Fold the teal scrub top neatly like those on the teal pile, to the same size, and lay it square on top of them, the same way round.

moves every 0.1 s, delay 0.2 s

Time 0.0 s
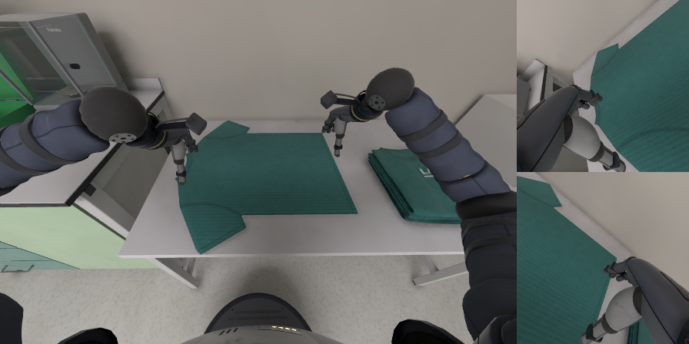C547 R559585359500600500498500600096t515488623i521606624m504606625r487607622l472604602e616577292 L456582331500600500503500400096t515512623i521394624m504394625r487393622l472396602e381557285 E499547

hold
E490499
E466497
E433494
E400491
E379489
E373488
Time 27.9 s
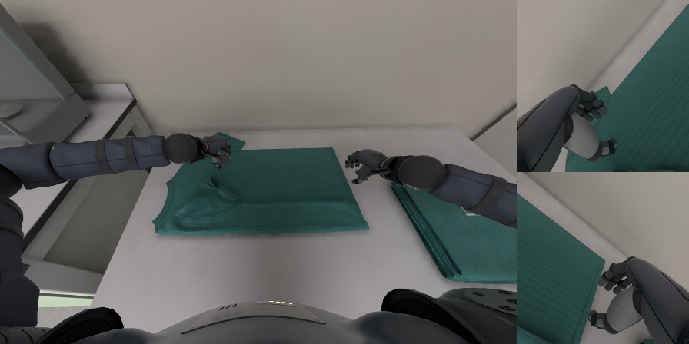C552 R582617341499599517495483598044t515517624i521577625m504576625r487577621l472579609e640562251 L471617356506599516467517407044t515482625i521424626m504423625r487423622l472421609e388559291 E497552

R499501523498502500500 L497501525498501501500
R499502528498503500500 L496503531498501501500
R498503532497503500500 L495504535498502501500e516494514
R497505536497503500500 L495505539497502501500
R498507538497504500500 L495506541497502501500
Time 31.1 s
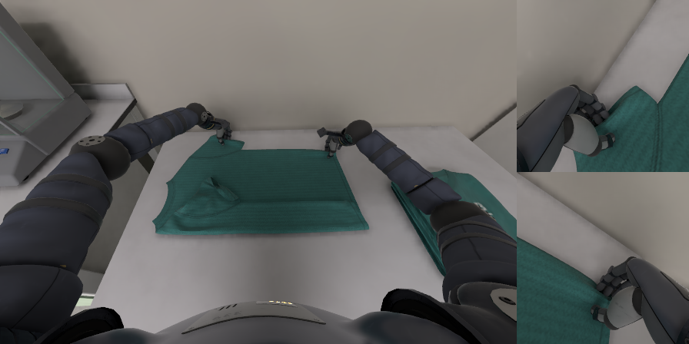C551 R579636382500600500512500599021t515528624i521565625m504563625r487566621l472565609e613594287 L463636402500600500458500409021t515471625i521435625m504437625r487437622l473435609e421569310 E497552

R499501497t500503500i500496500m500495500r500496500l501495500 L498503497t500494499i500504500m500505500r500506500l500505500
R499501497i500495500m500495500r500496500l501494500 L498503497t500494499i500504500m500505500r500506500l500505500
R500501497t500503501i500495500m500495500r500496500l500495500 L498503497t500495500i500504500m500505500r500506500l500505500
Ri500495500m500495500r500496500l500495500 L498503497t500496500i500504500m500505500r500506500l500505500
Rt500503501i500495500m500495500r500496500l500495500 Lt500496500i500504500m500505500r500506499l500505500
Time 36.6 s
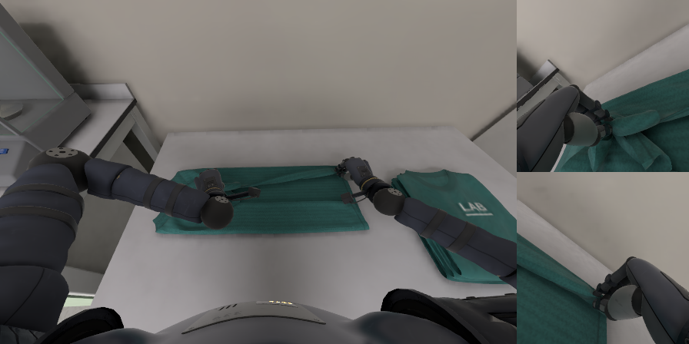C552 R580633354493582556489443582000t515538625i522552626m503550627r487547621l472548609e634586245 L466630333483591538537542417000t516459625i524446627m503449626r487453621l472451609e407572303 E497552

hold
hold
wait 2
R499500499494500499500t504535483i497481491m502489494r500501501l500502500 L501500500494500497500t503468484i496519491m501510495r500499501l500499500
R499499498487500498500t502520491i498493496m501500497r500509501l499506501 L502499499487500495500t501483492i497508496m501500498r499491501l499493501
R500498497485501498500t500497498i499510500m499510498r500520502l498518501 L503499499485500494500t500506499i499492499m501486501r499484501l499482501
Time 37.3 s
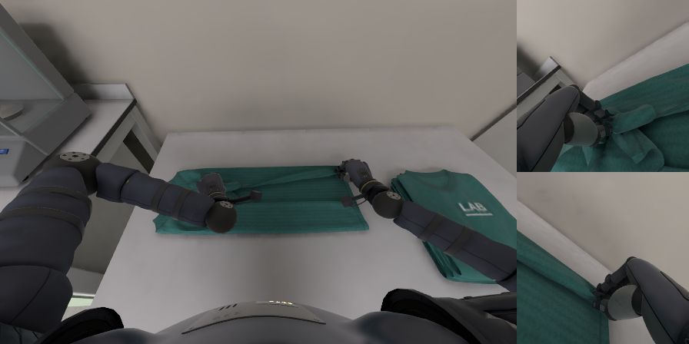C552 R580634353492583556489444582000t515538625i522552626m503550627r487547621l472548609e635585246 L466631333483591537538541417000t516459625i524446627m503449626r487453621l472451609e407573303 E497552

R501499495485501498500t499485500i500513499m497518499r500518500l499519500 L504499498486500493500t500518500i500486500m501483500r500480501l500480500e491492497
R501499495486501498500t499482500i500517499m498517499r501511499l501517499 L505498497486500493500t500521500i500485499m501484499r501488500
R500499495486501498500m500513500r501507499 L506498496486500493500m500490499r501492499l501493499
R499499495486500498500t500495500i500506500m500505500l501505499 L505498495487500494500t500506500i500496499m500496499r500495499l501496499
R499499494486500499500r500504500 L505499495488500495500m500499500
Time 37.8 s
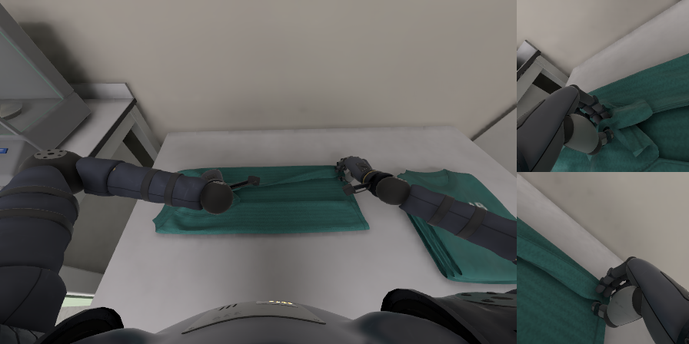C552 R581633350496595532488468594028t515525624i521567625m504568625r487566622l471570610e637576253 L469630331495599511542513410028t515475624i521431626m504432625r487434622l472430610e402570301 E497552

R500500494485501499500t500501500 L505499494490500495500t500499500i500501500r500498500
R500500494485501498500m500499500 L506499493491500495500t500499500
R499499494484501498500 L506500492492500496500
R499498495484501499500 L506500492493500497500
R499498495485501499500 L506500491495500498500
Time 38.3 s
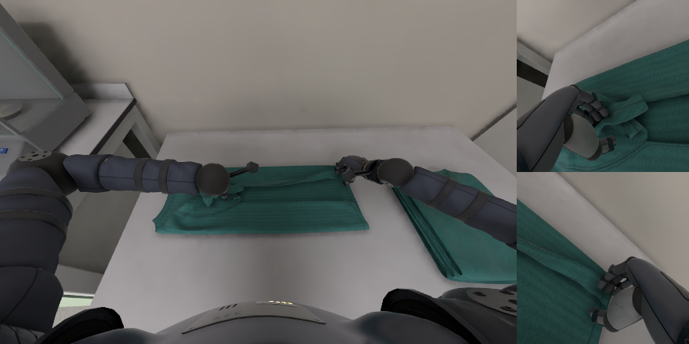C552 R581633346500600505489495599033t515523624i521571625m504571625r488571622l472573609e635576259 L472630327504600491542490410033t515477624i521430625m504429625r487429622l473427609e401570300 E497552

R499498494487501499500 L507500491496500499500e504499503
R500498492490502499500 L508500490498500499500e504500503
R500499490493501499500 L508500489499500499500e506501503
R500499489497501499500 L508500487
R500499489499501500500 L508500488499501500500
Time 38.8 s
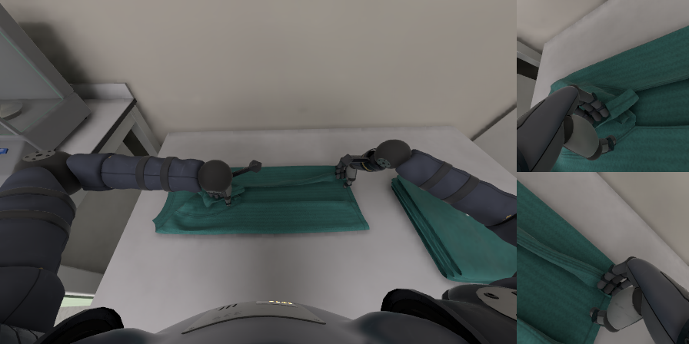C552 R580633341501598481491519598033t515523624i521571625m504570625r488571622l472573609e633578264 L476630321508598484542482411033t515477624i521430625m504429625r487429622l473427609e403570301 E497552

R500500489 L507500489
R500501489500501500500 L507500489
R500500490 L505500490499500499500
R500499492 L504500491
R500498493500501500500 L503498493
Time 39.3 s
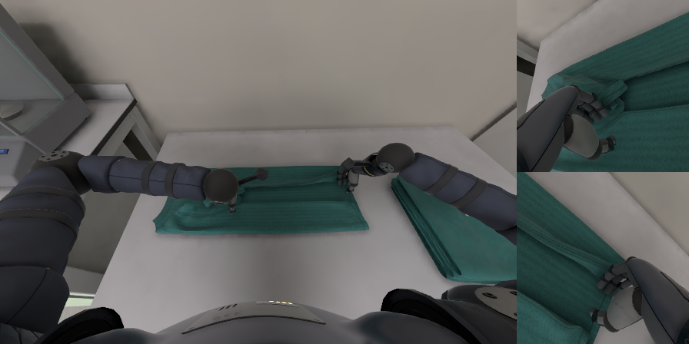C552 R580633335502598479493521598033t515523624i521571625m504570625r488571622l472573609e635576261 L480630315508598483541481411033t515477624i521430625m504429625r487429622l473427609e406572302 E497552

R500496494 L503496494499501500500
R500492495 L502493495
R500489496 L501491497
R501488498500501500500 L500488499500501500500
R501487500 L500487501e499490502
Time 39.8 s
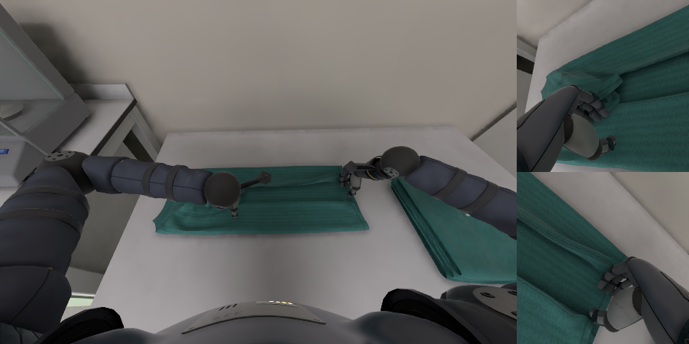C552 R580630332501598479494521598033t515523624i521571625m504570625r488571622l472573609e637572259 L482628312508598481540480411033t515477624i521430625m504429625r487429622l473427609e408572303 E497552

R501485500 L499484503e497482503
R501482500 L498482504e497474504
R502480500 L497480506500501500500e496475502
R502480500 L497479507
R501487500 L498486505
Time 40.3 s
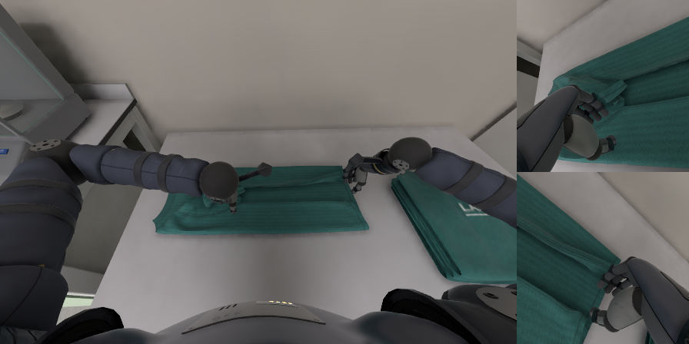C552 R581621332501598479495521598033t515523624i521571625m504570625r488571622l472573609e637569258 L481619313508598481539480410033t515477624i521430625m504429625r487429622l473427609e406561305 E497552

R500496500
hold
hold
R500500502t500508500i500492500m500495500r500495500l500495500
R499500505t500510500i500490500
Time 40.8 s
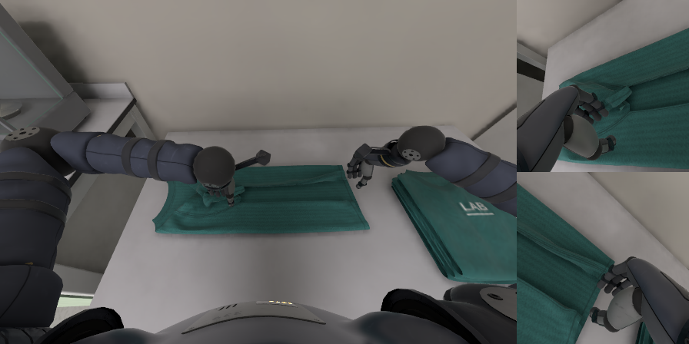C552 R582617332501598479495521598033t515523624i521571625m504570625r488571622l472573609e637568258 L481614315508598481538479410033t515477624i521430625m504429625r487429622l473427609e406559304 E497552

R499501510501501500500t500504500i500495500r500495500l501494500
R500502514502501500500t500503500i500496500m500495500r500495500l501495500
R499503519503500500500t500502500r500495500l500495500
R499505523504500500500t500505499i500496499m500499500e493511512
R499508527504500500500t500501500i500499500m500498500e492511514
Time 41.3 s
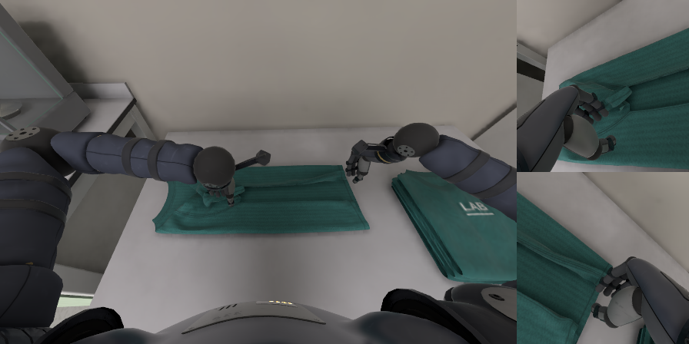C552 R581618338501598482495518598017t515531624i521562625m504563625r488563622l473565609e635573263 L481614315508598481538480410033t515477624i521430625m504429625r487429622l473427609e406559304 E497552

R499511529504500500500t500505498i500497499
R498515527504500500500t501511496i499494498m500496498
R499517525504500500500t500501500i500499500m500499500
R499520520504500500500t500503500i500499500m500499500
R499520515504500500500t500505499i500498499m500499500
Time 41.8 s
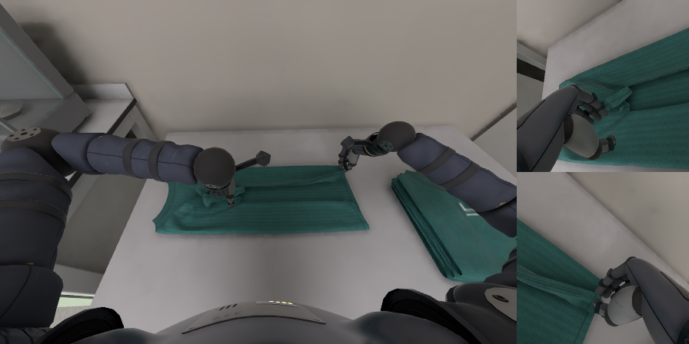C552 R581625353501599488495512599003t516540621i521556624m504560624r488561622l472563609e630580270 L481615315508598481538479410033t515477624i521430625m504429625r487429622l473427609e406559304 E497552

R500518509t500495502i500503501m500501501
R500516505502500500500i500504501
R500513502
R500508501
hold
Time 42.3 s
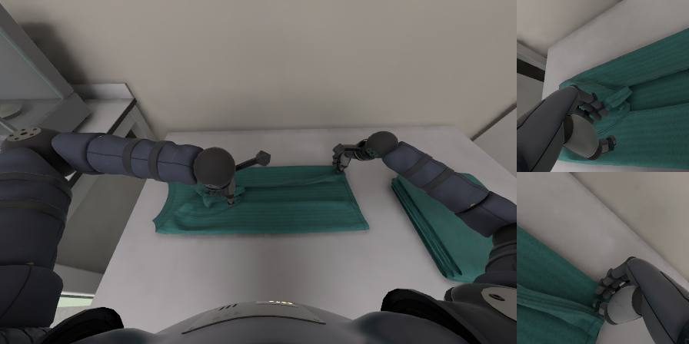C552 R580634358501600493495507600012t515534624i521560625m504561626r488561622l472563609e628585271 L481615315508598481538480410033t515477624i521430625m504429625r487429622l473427609e406559304 E497552

hold
Ri500501501
Rm500501500
Ri500502501
hold
R500501500
hold
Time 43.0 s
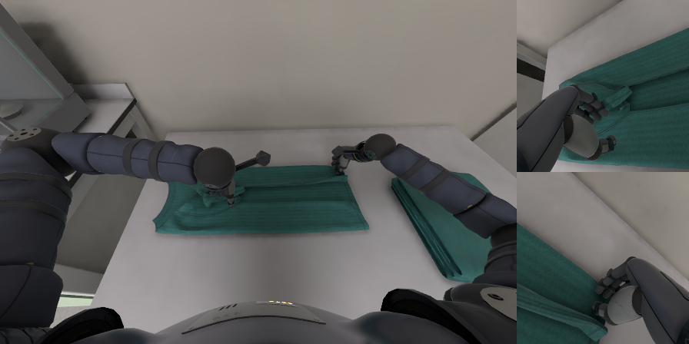C552 R580635359501600493495507600013t515533625i521560626m504561625r488561622l472563609e628585271 L481615315508598481538480410033t515477624i521430625m504429625r487429622l473427609e406559304 E497552

hold
R500501498502500500500t500496500i501506500m500504500r500503500l500504500
R500501496503500500500t500488500i501516499m500514500r500512500l500511500
R501501496503500500500t500480500i500525499m500525499r500519500l501517501
R501501497t500475500i500535497m501532498r500524500l499521501
R500501497t500474500i499537495m501536496r500519501l499523497
R500501497t500479499i500531494m501530495r500517500l500516496
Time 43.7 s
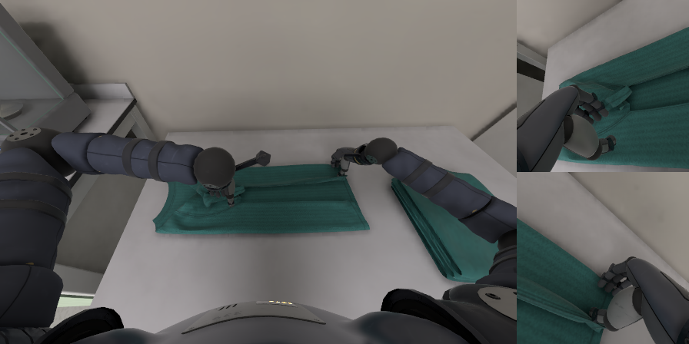C552 R581635357501600497495503600053t515515625i521583625m504583624r488580622l472581610e629585269 L481615315508598481538480410033t515477624i521430625m504429625r487429622l473427609e406559304 E497552

R500500497i500518496m500520496r500511499l501509496
R500499497501500501500t500496499i500495503m500510498r500508499
R501500497i500486505m500500501
R501500497500500500500t500501500i500485505m499489504r500501500
R500500497m499486505r500499500
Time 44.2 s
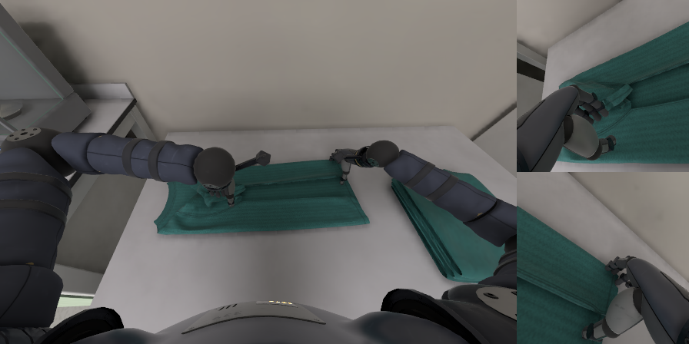C552 R581635355500600498495502600096t515496624i521605623m505613620r488599622l473595607e630584267 L481615315508598481538479410033t515477624i521430625m504429625r487429622l473427609e406559304 E497552

R499500497m499487503
R500500496i500498501m500492502
R500500496m500495501
R500500497m500496501
R500500497501500500500
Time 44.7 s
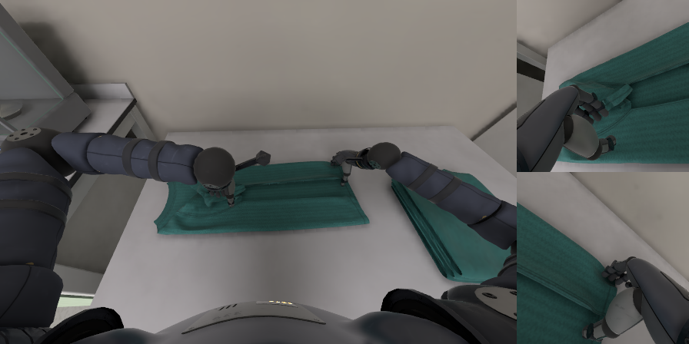C552 R581635354500600498495502600086t515496624i521597625m504598625r488598622l473594607e631583266 L481615315508598481538480410033t515477624i521430625m504429625r487429622l473427609e406559304 E497552

R500501497
R501501496
R500500496
R500500497
R500500497
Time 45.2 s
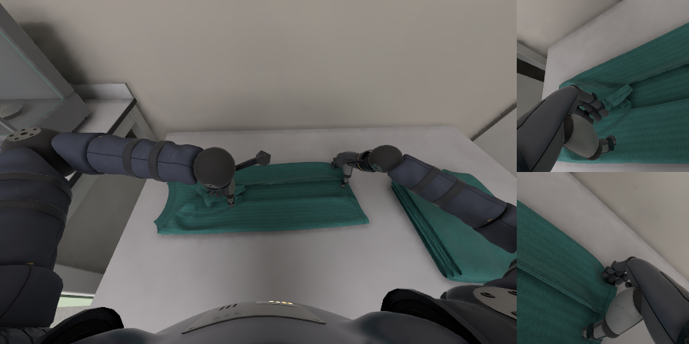C552 R581635352500600499495501600085t515496624i521597626m504596626r488598622l473594607e632582264 L481615315508598481538480410033t515477624i521430625m504429625r487429622l473427609e406559304 E497552

R500500497m501500500
R501500497m500501500
R501500497
R500500496
hold
